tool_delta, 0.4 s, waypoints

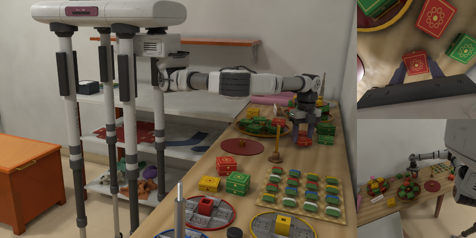R 491 451 1174, 1 100 0, 97 -1 26, 54. Base. Camera 479, 0 30 95, 100 -1 0

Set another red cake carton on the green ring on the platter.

R613436427500499532498 B500500500
